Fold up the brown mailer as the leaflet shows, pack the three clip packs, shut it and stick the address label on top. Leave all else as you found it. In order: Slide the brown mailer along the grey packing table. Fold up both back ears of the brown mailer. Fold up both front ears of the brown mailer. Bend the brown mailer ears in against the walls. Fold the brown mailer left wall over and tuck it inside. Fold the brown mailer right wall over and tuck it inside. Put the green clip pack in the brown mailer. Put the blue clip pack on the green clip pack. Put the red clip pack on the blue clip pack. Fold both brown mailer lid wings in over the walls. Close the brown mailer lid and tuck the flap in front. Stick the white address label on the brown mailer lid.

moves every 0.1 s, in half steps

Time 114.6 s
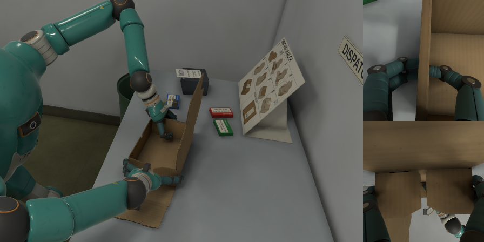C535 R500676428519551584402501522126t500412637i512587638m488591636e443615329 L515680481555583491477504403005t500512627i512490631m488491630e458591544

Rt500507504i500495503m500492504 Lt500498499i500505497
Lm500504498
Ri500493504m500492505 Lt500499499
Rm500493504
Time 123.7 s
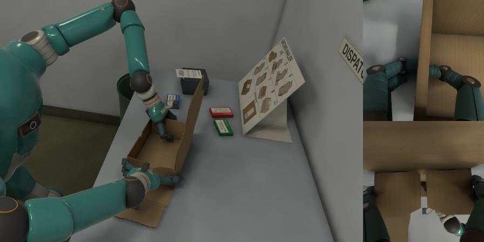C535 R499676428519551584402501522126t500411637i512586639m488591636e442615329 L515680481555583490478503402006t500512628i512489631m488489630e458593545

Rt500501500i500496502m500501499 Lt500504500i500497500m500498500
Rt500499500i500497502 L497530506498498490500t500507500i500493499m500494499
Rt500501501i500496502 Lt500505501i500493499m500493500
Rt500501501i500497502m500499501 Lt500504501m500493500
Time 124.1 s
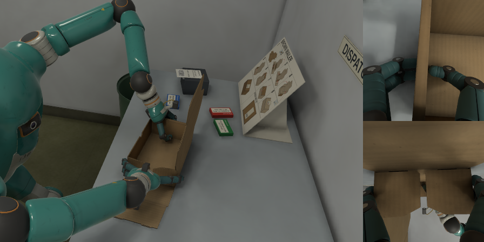C535 R499676428519551584402501521126t500410636i512586639m488592635e443615329 L514681481555583489478502402018t500518628i512483630m488483630e458594546

Ri500498501 Li500498500m500497500
Rt500501500m500501500 Lt500501501
Ri500499501m500500499 Lm500501501
Ri500499500m500499500 Lm500501501
Rt500502502i500497502 L499532507
Rt500503502i500496502m500498501
Rt500504502i500496502
Rt500503502i500497502m500499501
Rm500499501
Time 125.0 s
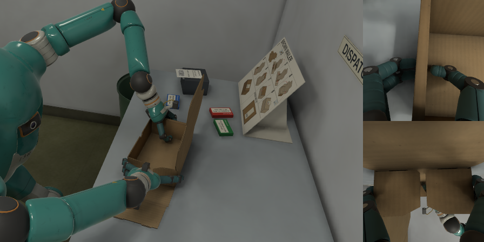C535 R499676428519551584402501521126t500410636i512586639m488591636e443615329 L514681480555583489478502402022t500520629i512481630m488481631e458594546

Ri500496502m500498502
Rm500498501
Rt500501501i500498501m500499501 L499530510
L499524510
L497516509
Ri500499501m500500499 L499506507
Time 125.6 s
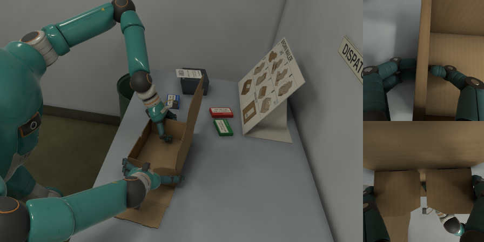C535 R500676428519551584402501521126t500409636i512587639m488591636e443615329 L514680481555583490479502402022t500520629i512481630m488481631e458594546

Rt500501501 L500500506
L500500506
Ri500499500m500501500
hold
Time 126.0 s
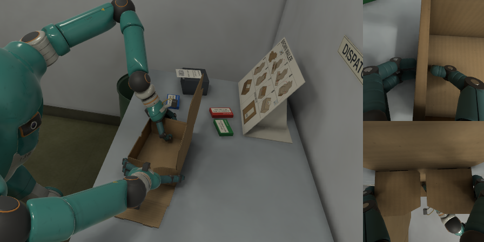C535 R500676429519551584402502521126t500409636i512587639m488591635e443615329 L514680481557582490479503402022t500520629i512481630m488481631e457594547

Ri500498501
Rt500501500i500499501 L500500503t500505500i500495500m500495499
Rt500500499i500500501m500499500 L500492503497500497500e493492505
R499500499t500498499i500501499m500501499 L501478501497502500500m500496500
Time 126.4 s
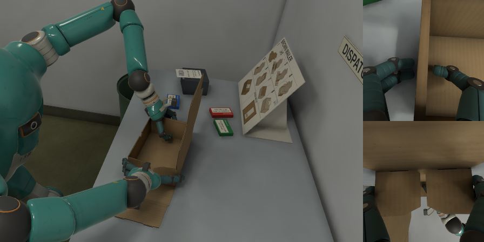C535 R500676429519551584402501521126t500410636i512588639m488592635e443615329 L514678482557581489479502402030t500524629i512477630m488477630e457593547

R497496492t500496498i500502498m500503498 L503456503499502510500
R497490483t500495497i500504497m500505498 L504442504501502520500
R495484473t500490490i500514490m500509494 L503438500505500532500e491476495
R492478468t500491491i500513491m500508495 L500440494509500541500
